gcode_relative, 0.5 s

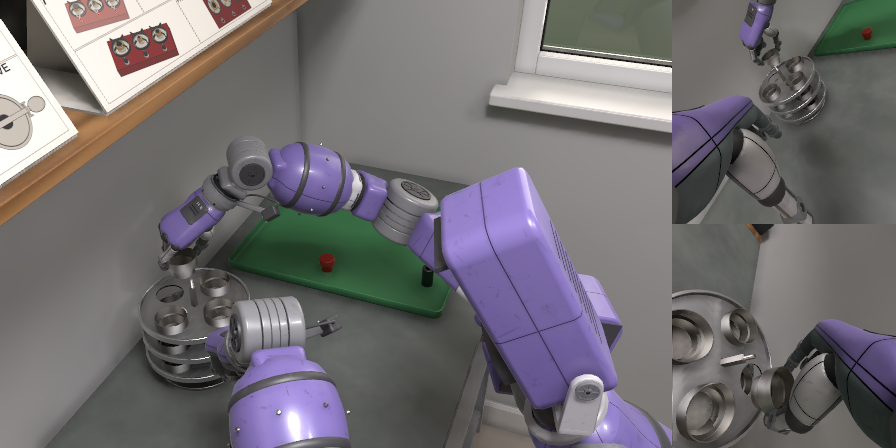R 644 -413 201, 30 -35 -89, 77 64 0, 31, tips 15 15 124, 15 78 125, 7 45 63, -10 43 56. L 506 -84 226, 0 0 -100, -51 86 0, 65, tips 15 8 124, 15 -100 126, 6 -44 74, -10 -40 66. Base. Camera 411 592 952, -3 -82 -57, -100 4 0

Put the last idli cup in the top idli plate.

T1 G91 G1 X19.4 Y11.6 Z-6.4 A0.0 B0.0 C0.0 S16.0
T2 G91 G1 X0.0 Y0.0 Z0.0 A0.0 B0.0 C0.0 S65.2
